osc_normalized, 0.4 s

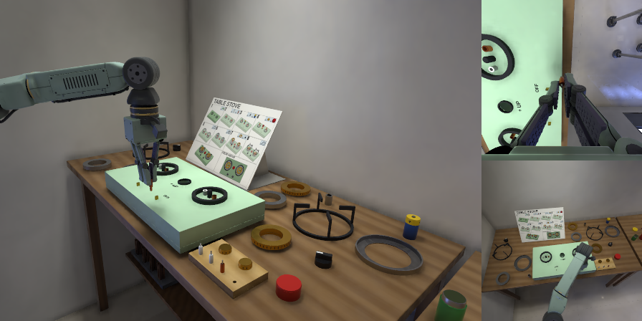R 718 -7 157, 0 0 -100, -98 21 0, 8. Base. Camera 262 -631 445, 76 57 -31, 61 -79 3

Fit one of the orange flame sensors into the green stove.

[0.000, 0.000, 0.000, 0.000, 0.000, 0.000, 0.90, 0.410, -0.234, -0.003]
